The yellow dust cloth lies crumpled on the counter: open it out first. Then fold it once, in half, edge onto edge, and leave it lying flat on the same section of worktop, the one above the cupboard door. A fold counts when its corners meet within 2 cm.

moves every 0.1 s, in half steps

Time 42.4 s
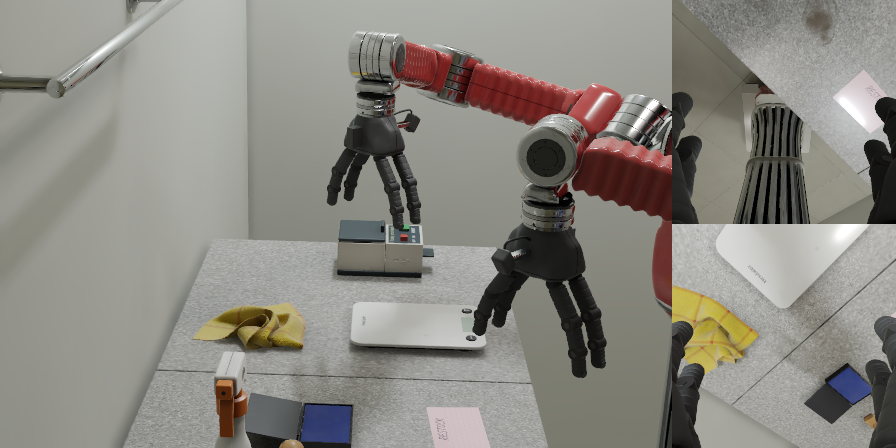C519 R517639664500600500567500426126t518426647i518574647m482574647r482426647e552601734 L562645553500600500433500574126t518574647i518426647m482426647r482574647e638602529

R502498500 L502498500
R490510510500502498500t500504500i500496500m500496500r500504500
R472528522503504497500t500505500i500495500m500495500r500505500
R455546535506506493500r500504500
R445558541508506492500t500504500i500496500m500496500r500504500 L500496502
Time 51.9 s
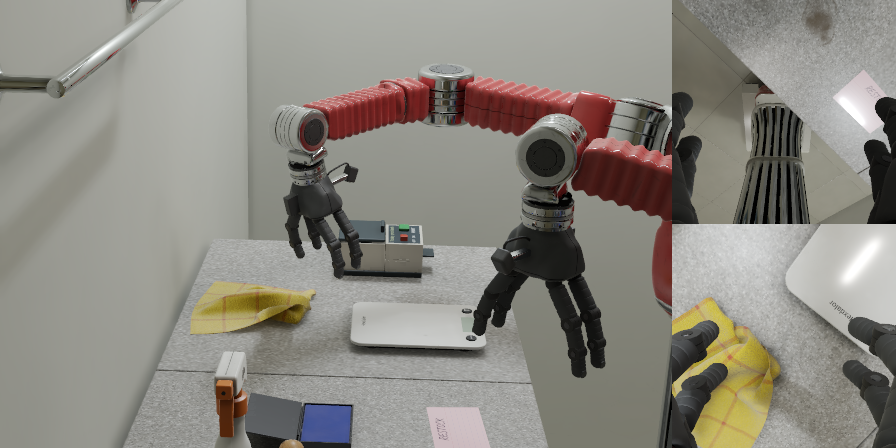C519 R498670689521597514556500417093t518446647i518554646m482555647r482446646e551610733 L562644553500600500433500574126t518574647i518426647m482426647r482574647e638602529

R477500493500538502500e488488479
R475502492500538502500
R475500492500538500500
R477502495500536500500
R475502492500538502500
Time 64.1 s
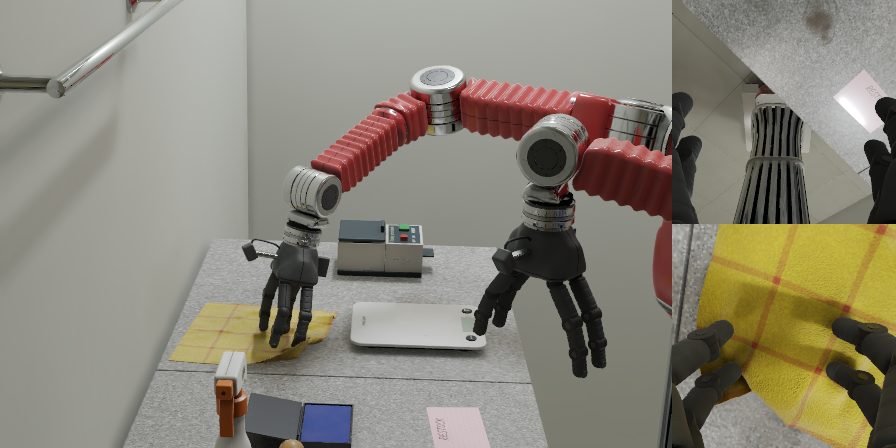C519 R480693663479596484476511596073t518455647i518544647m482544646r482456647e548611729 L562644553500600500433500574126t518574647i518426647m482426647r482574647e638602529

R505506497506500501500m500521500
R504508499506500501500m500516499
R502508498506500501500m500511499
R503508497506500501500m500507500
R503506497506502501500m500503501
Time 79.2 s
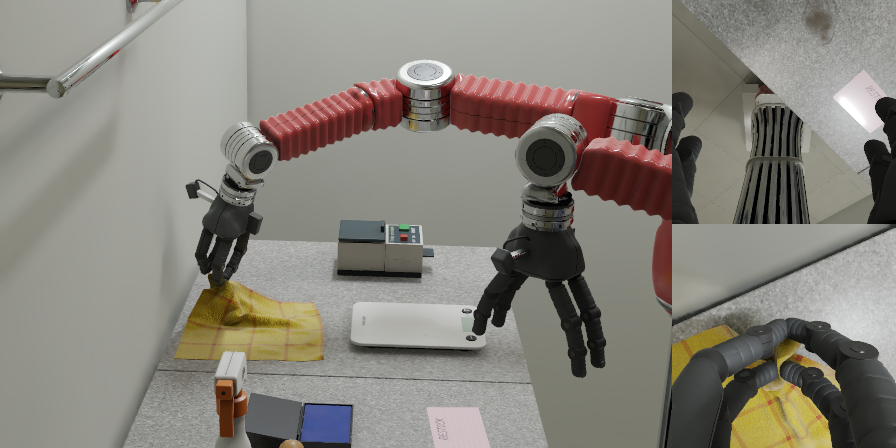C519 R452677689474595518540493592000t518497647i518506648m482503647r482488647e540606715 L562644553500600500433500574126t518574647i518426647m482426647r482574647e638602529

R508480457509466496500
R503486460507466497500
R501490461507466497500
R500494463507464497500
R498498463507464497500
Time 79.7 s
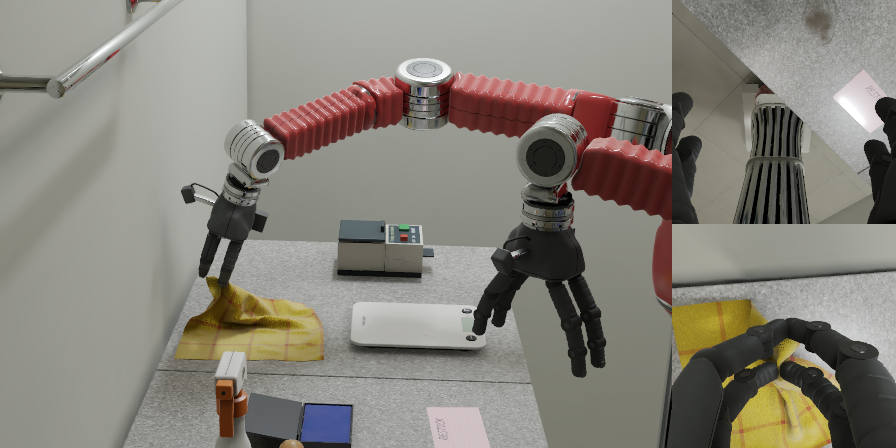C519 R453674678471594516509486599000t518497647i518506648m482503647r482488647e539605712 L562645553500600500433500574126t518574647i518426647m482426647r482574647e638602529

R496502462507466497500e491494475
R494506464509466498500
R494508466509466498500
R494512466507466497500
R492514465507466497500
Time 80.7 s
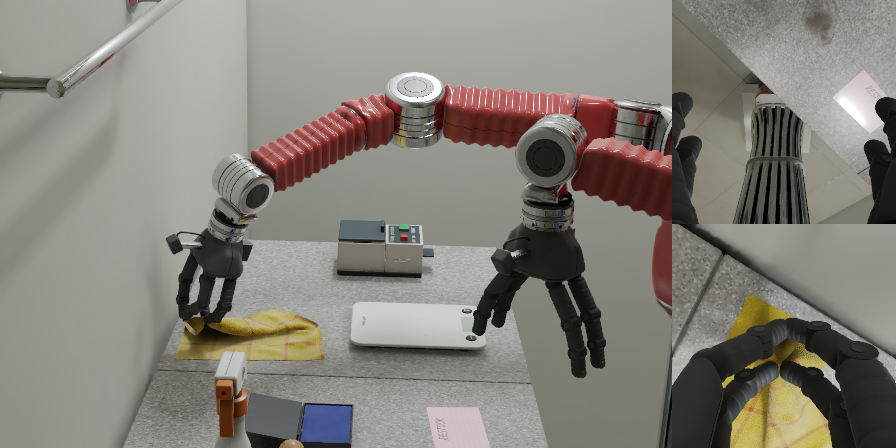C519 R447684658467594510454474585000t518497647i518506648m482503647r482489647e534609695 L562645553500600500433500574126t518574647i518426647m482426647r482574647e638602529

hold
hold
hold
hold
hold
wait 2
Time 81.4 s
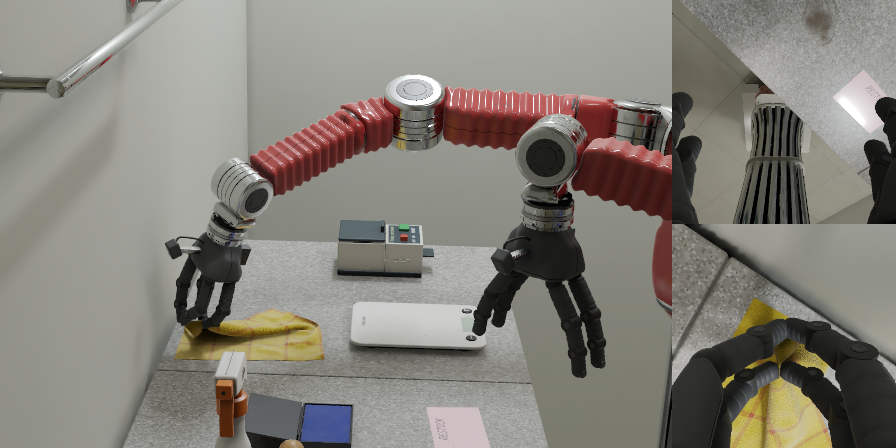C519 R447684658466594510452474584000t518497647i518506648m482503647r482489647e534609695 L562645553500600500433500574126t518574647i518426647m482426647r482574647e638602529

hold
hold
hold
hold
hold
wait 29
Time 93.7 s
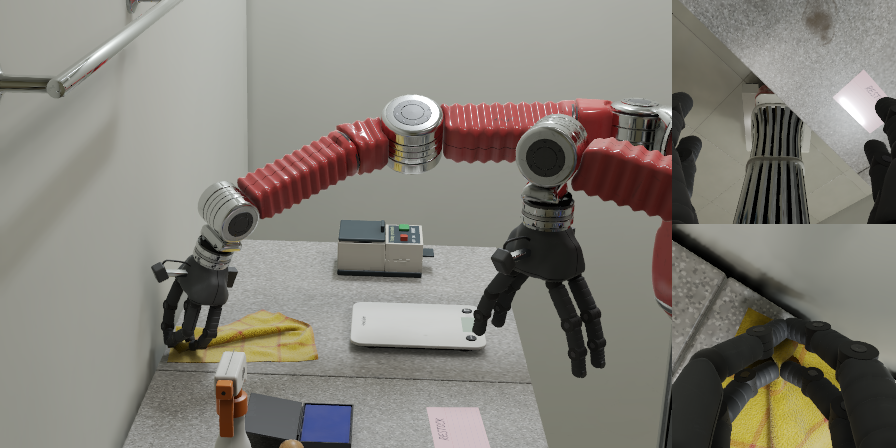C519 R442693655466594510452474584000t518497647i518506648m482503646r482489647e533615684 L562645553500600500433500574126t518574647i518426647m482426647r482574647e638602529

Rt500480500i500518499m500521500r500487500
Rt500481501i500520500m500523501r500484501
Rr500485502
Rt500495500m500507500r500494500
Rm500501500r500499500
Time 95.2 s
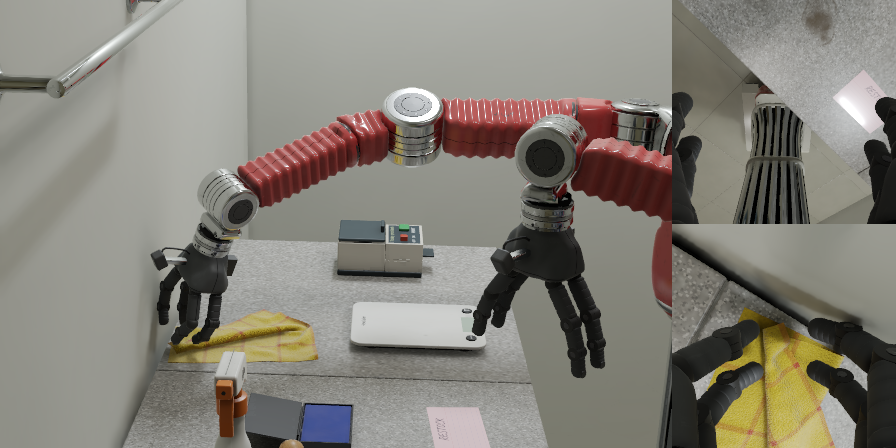C519 R442686656466594510453474584034t518475646i518525646m482525646r482475647e533612687 L562645553500600500433500574126t518574647i518426647m482426647r482574647e638602529

R514430528493524494500
R516450537492530492500
R517472541492534492500
R519484541492536492500
R521490542491536494500e504488526 Le500500498
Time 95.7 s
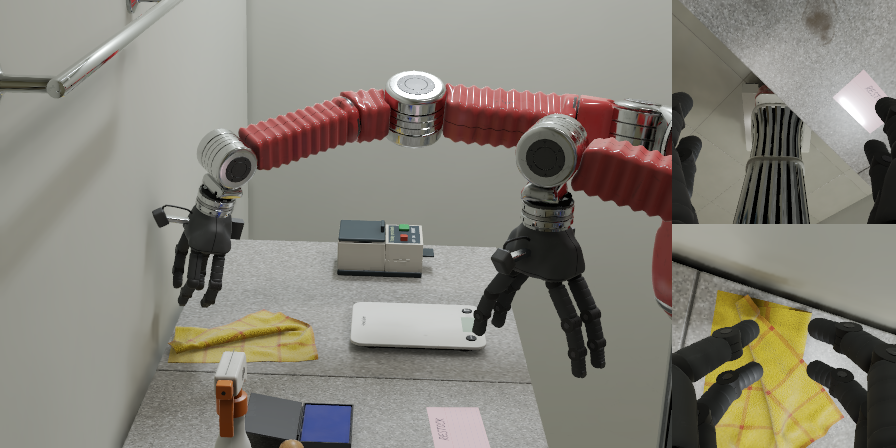C519 R446675664475596511476483595034t518475646i518525646m482525646r482475647e534607693 L562645553500600500433500574126t518574647i518426647m482426647r482574647e638602529

R521492542491534494500
R519492541491536494500
R519492543492536492500
R519492541490536491500
R519492541492534492500
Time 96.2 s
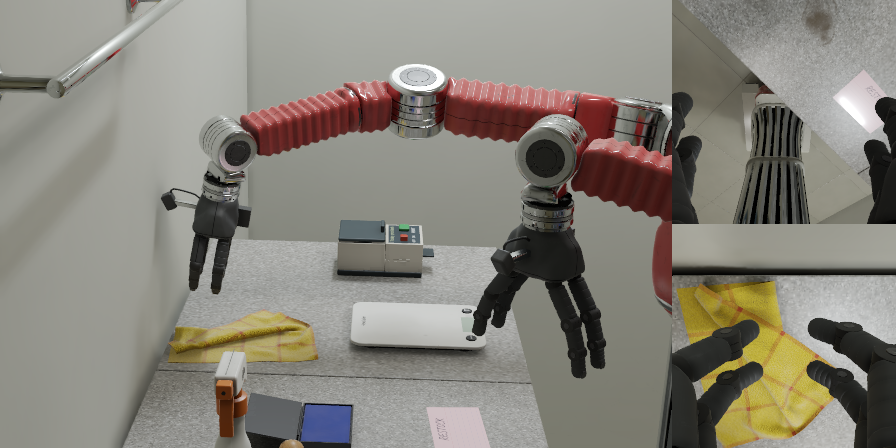C519 R451674675485598509507492599034t518475646i518525646m482525646r482475647e535605701 L562645553500600500433500574126t518574647i518426647m482426647r482574647e638602529

R521492544492534492500
R521490544491536494500
R519492541491536494500
R519492541492534492500
R519492541492534492500
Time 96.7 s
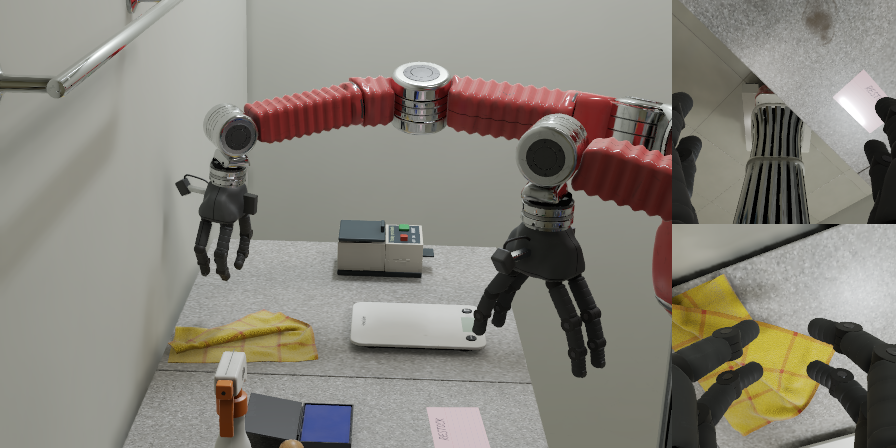C519 R456673686493600505537498593034t518475646i518525646m482525646r482475647e538606708 L562645553500600500433500574126t518574647i518426647m482426647r482574647e638602529

R521490542489534493500
R521490544489536493500
R521492544492534492500
R519492541492534492500
R519492541491534494500
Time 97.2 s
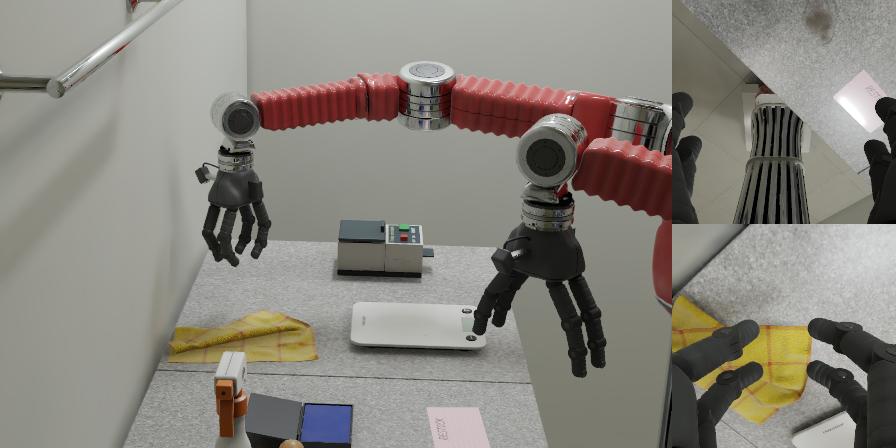C519 R461671696501600497564502576034t518475646i518525646m482525646r482475647e541607717 L562645553500600500433500574126t518574647i518426647m482426647r482574647e638602529

R521492544491536494500
R521492542492534492500
R519492541492534492500
R519492541491534494500
R521492544491536494500
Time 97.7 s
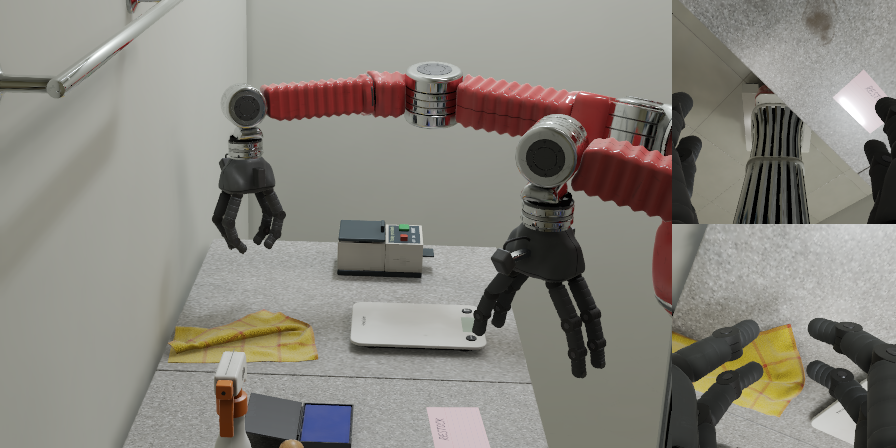C519 R466670707504599489585502552034t518475646i518525646m482525646r482475647e545608725 L562645553500600500433500574126t518574647i518426647m482426647r482574647e638602529

R521492542491534494500
R520494539492532492500
R516494530493524494500
R511496523495518497500
R506496512497510497500
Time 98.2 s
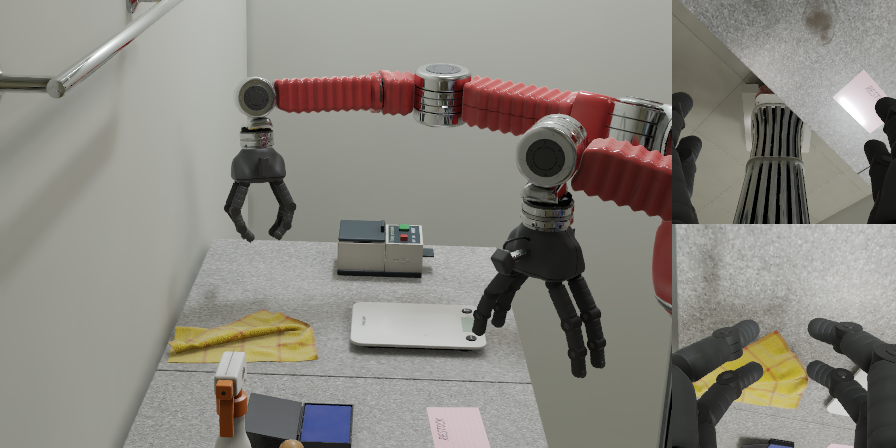C519 R470669715505598480596500529034t518475646i518525646m482525646r482475647e549609731 L562645553500600500433500574126t518574647i518426647m482426647r482574647e638602529

R503496505
hold
hold
R503500497497484503500
R502502490492468508500
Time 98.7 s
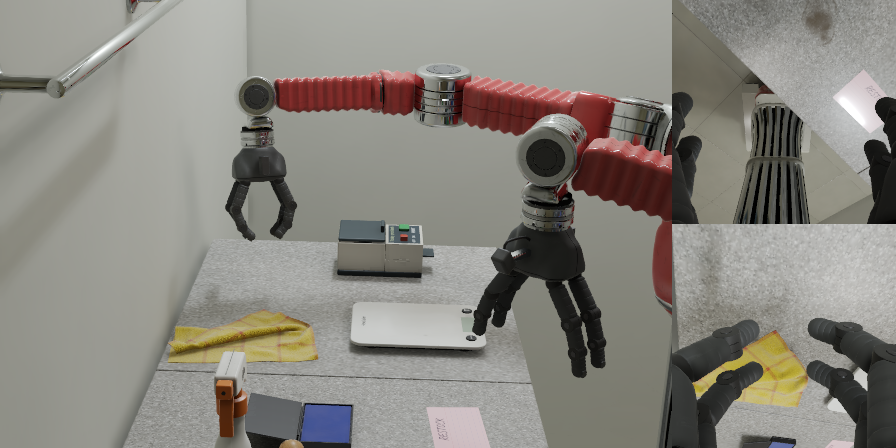C519 R471669715506598479595501531034t518475646i518525646m482525646r482475647e549609731 L562645553500600500433500574126t518574647i518426647m482426647r482574647e638602529

R502506484487450511500
R503508480484436515500
R501508476481426520500
R501508476480422524500
R503510476480420526500
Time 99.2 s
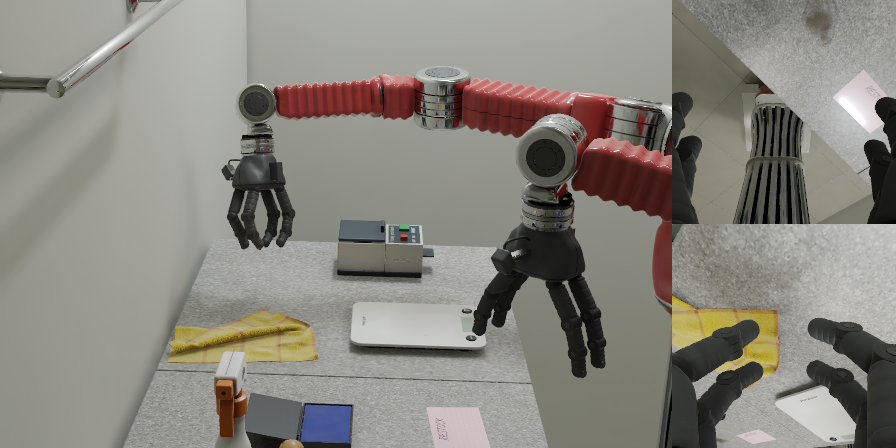C519 R471671710506595469562521576034t518475646i518525646m482525646r482475647e549611731 L562645553500600500433500574126t518574647i518426647m482426647r482574647e638602529

R504510474479420528500
R504510474479424530500
R502508474480424534500
R503508476480426534500
R503510476479426536500
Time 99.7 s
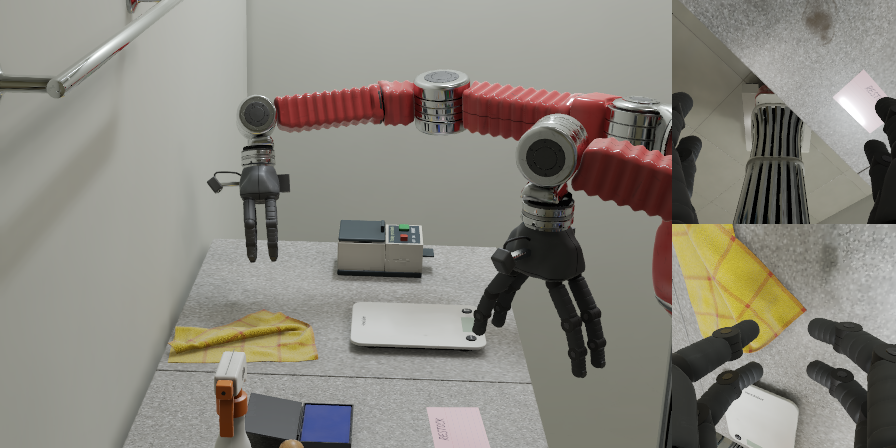C519 R471674702507590456491544589034t518475646i518525646m482525646r482475647e549613731 L562645553500600500433500574126t518574647i518426647m482426647r482574647e638602529

R501512476479428538500
R502510474480428543500
R504508474480430545500
R503508476479430546500e500502502
R503510476481432547500e497502497
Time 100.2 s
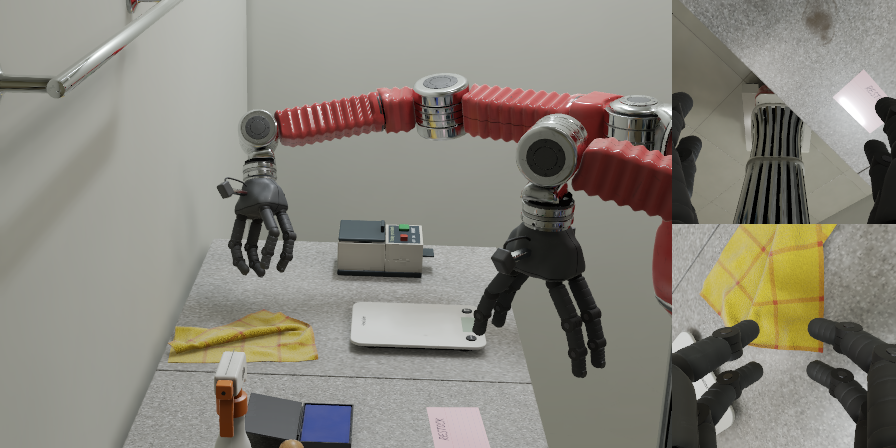C519 R472677695506583444425540552034t518475646i518525646m482525646r482475647e549615731 L562645553500600500433500574126t518574647i518426647m482426647r482574647e638602529

R502510474481434549500e498504498
R504510474481438549500
R503508478483442547500
R502506484487454540500
R501504488489468528500
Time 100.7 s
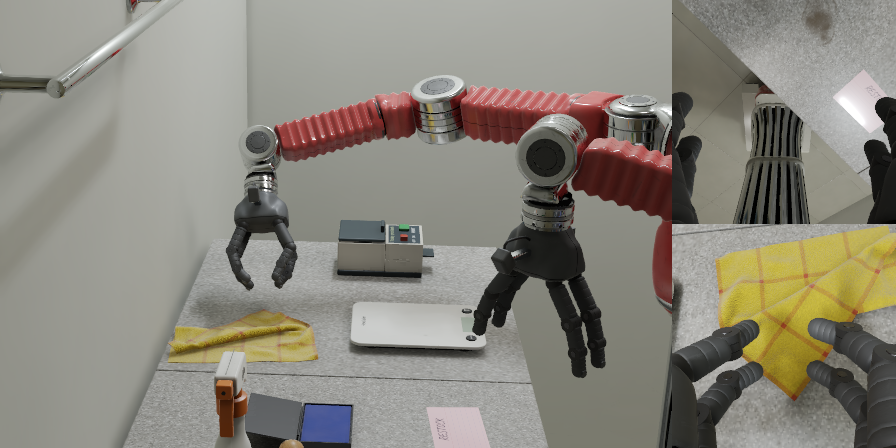C519 R472680688505576435400507500034t518475646i518525646m482525646r482475647e549616731 L562645553500600500433500574126t518574647i518426647m482426647r482574647e638602529

R501500494494482515500
R502498498499494506500
hold
hold
R502518502
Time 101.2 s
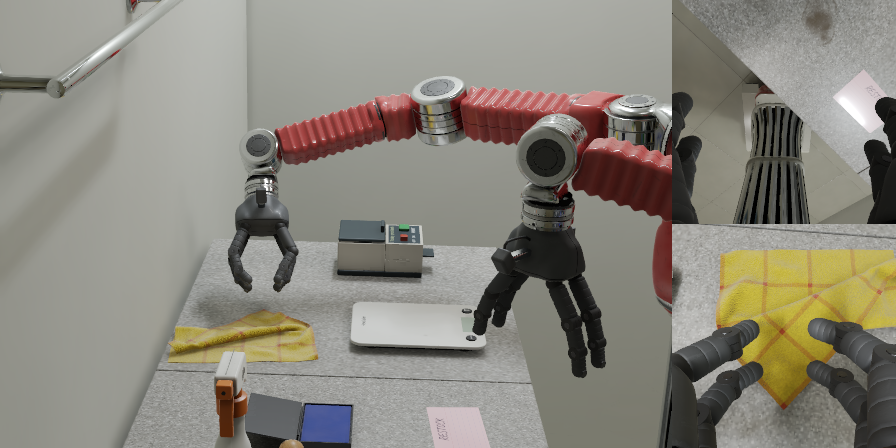C519 R472681687505575434400500493034t518475646i518525646m482525646r482475647e549616731 L562645553500600500433500574126t518574647i518426647m482426647r482574647e638602529

R500540500
R500548500
R502544500
R502534502
R502524500
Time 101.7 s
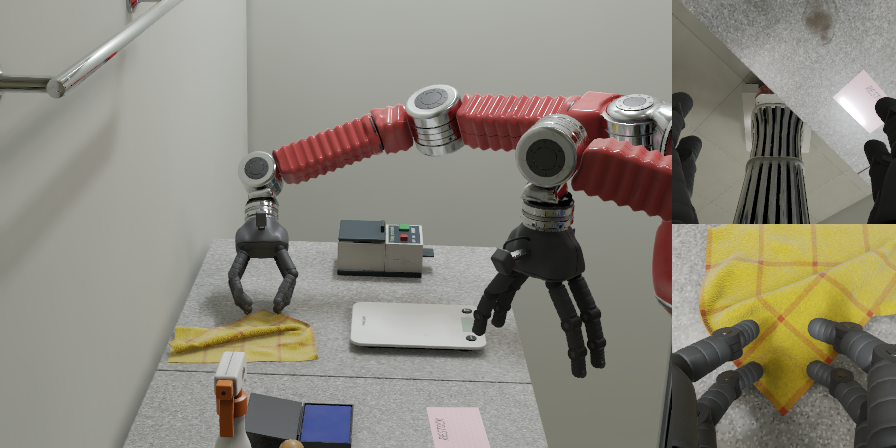C519 R472691687505575434400500493034t518475646i518525646m482525646r482475647e547620727 L562645553500600500433500574126t518574647i518426647m482426647r482574647e638602529

R502512500
hold
R502504500500500500500
Rm500499500
hold
Rt500501500i500499500r500501500
Rt500505500i500495500m500495500r500504500
R500504498
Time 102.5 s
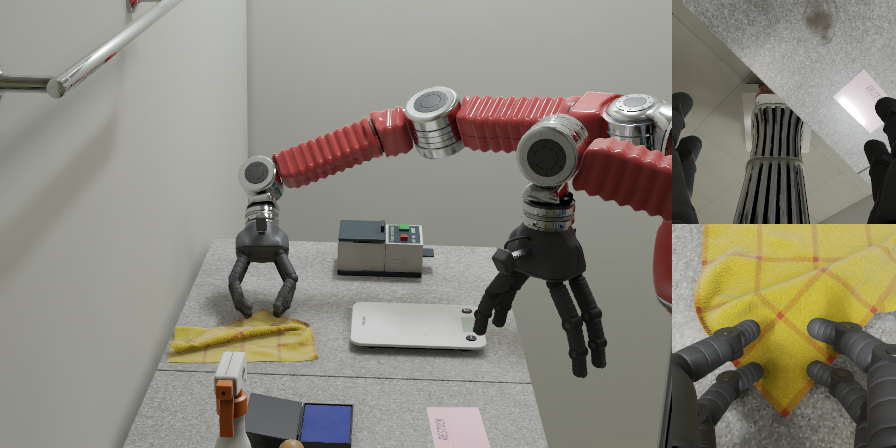C519 R472693687504574433400500493031t518477646i518524646m482525646r482475646e547621727 L562645553500600500433500574126t518574647i518426647m482426647r482574647e638602529

Rt500505500i500495500
R501504496t500504500i500495500m500495500r500504500
R503504497t500504500i500495500m500495500r500504500
R503504497t500504500i500495500r500504500
R503504497t500504500i500495500m500495500r500504500
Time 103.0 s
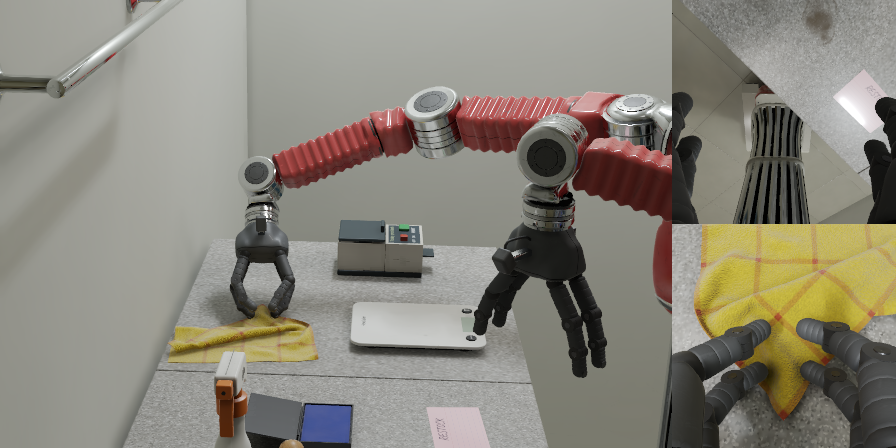C519 R472693687504574433400499493016t518484646i518516647m482520646r482479646e547621727 L562645553500600500433500574126t518574647i518426647m482426647r482574647e638602529

R503504497t500504500i500495500
R503504497t500504500i500495500m500495500r500504500
R503504497t500504500i500495500r500504501
R503504495t500504500i500495500m500496500
Rt500504500i500495500m500496500r500504500
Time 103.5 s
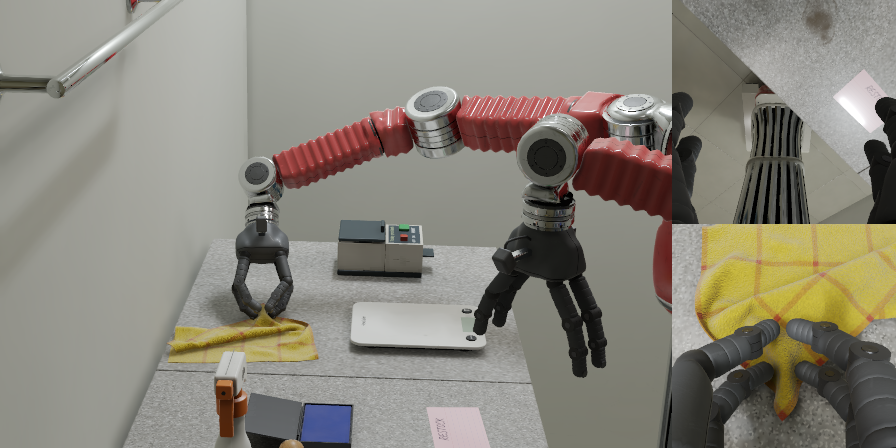C519 R472693686504574433400499493002t518491646i518509647m482515646r482484646e547621727 L562644553500600500433500574126t518574647i518426647m482426647r482574647e638602529

R501504496t500504500i500495500m500496500r500504500
Rt500504500i500495500m500496500r500504500
Rt500505500i500494499m500496500
Rt500506499i500494499m500496500r500504500
Rt500506499m500496500r500504500
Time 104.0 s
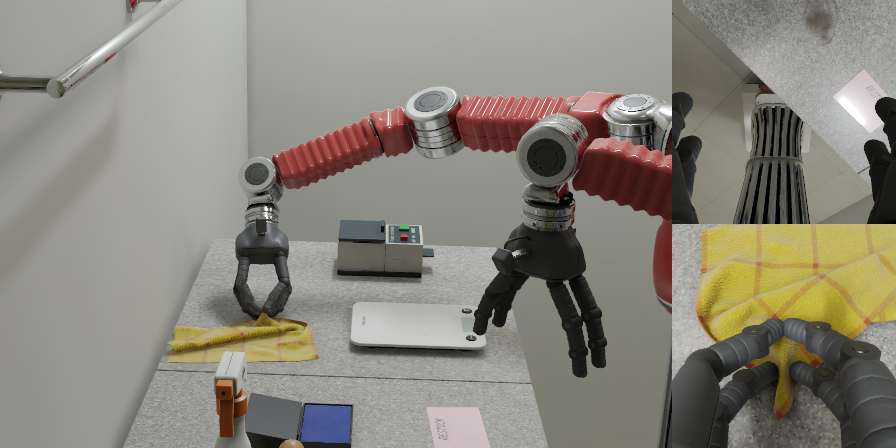C519 R472693685504574433400500493000t518494648i518507648m482511646r482488646e547621727 L562644553500600500433500574126t518574647i518426647m482426647r482574647e638602529

Rt500506499m500496500r500504500
R502504500500500498500i500493498m500495500r500504500
R500500498502500498500r500504500
R498486491510496502500m500495500r500504500
R494472482517492508500m500495500r500505500
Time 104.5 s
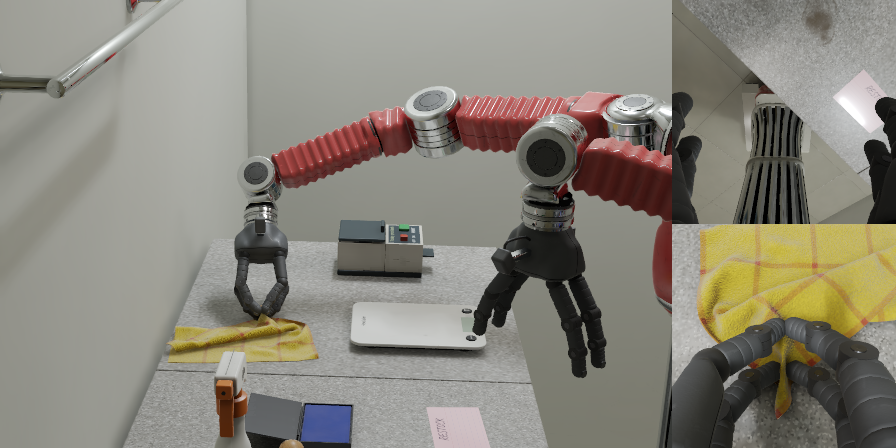C519 R472692685505576436400499492000t518495649i518507649m482508647r482491647e547620727 L562645553500600500433500574126t518574647i518426647m482426647r482574647e638602529

R493458476522490511500m500493499r500506500
R496456474527488515500m500492499r500507499
R502464474531488515500i500493497m500495498r500504498
R506474473531488515500t500514493i500480490m500482491r500517491
R510480474530486513500t500525486i500465478m500467479r500533480
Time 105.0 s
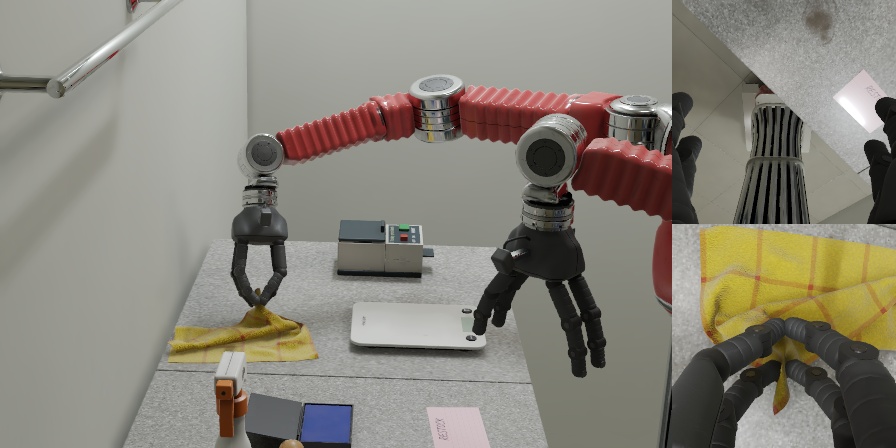C519 R471684679500590457402491480000t518496648i518507649m482508649r482491648e548615729 L562645553500600500433500574126t518574647i518426647m482426647r482574647e638602529

R514484476530486513500t500534476i500453462m500455464r500545465
R516488477529488515500t500535474i500451459m500453461r500547462
R515490479527488515500t500534475
R516492477530488513500
R516494477530488513500
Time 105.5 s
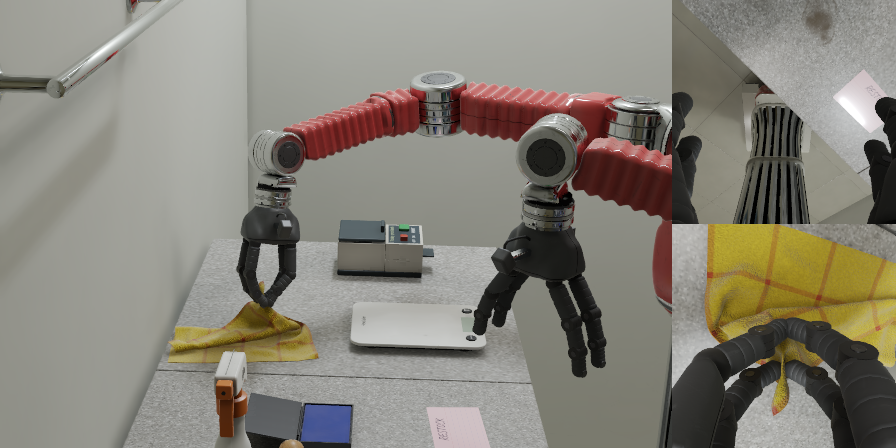C519 R474682673492598482407486466000t518498647i518507649m482507648r482492648e547613728 L562644553500600500433500574126t518574647i518426647m482426647r482574647e638602529

R516496477529486515500
R518496477531486515500
R519500480532488513500
R517502479530488513500
R517504479530488513500
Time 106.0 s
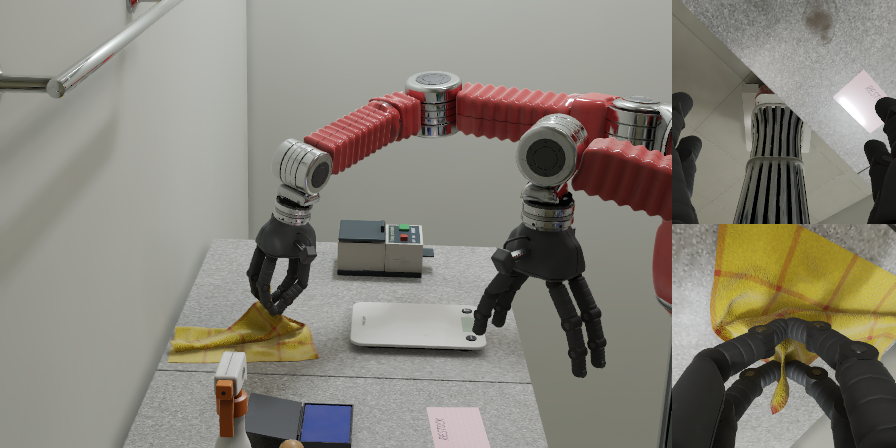C519 R478682668480598507414486452000t518498647i518507649m482507648r482492648e544612724 L562645553500600500433500574126t518574647i518426647m482426647r482574647e638602529

R519504480529488515500
R519506482531486515500
R517508481530486513500
R517508481530488513500
R516508483529488515500
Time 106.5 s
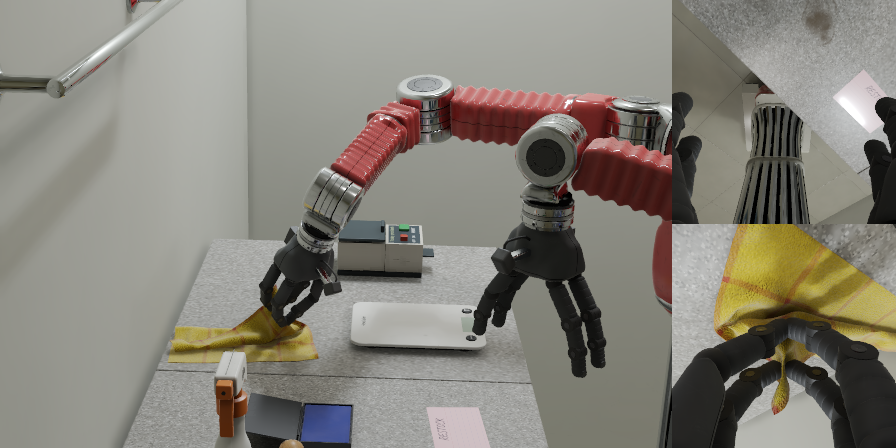C519 R482684663465589530422490438000t518498647i518507649m482507648r482492648e540613716 L562645553500600500433500574126t518574647i518426647m482426647r482574647e638602529

R513506487522490511500
R510504490515494507500e491496477
R507502495509496504500
hold
hold
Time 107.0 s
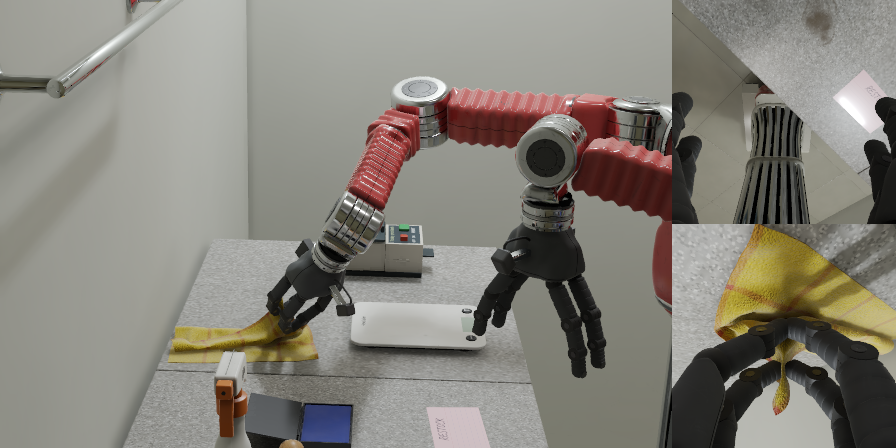C519 R483685661457582539426494433000t518498647i518507649m482507648r482492648e538613711 L562645553500600500433500574126t518574647i518426647m482426647r482574647e638602529

hold
R502496502
hold
hold
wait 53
R512504492507498504500
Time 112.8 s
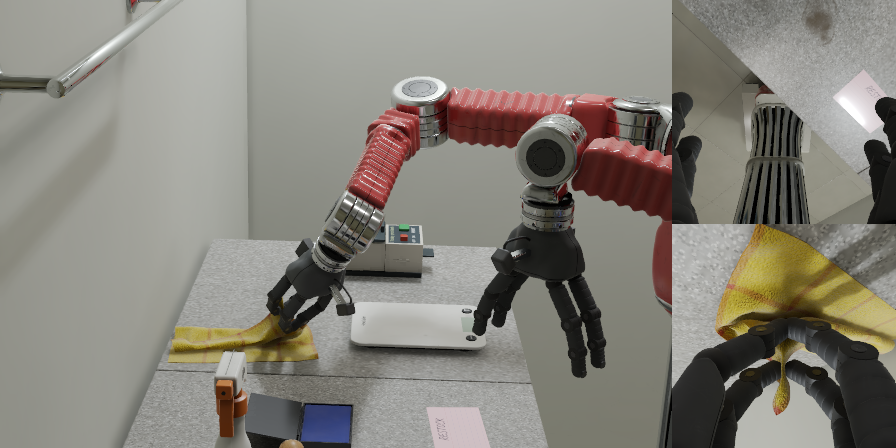C519 R483685661458582539426494433000t518498647i518507649m482507648r482492648e538613711 L562645553500600500433500574126t518574647i518426647m482426647r482574647e638602529

R520512484516496510500
R526520477524494514500
R526524475527492516500
R521524478523494516500
R514522485518494510500
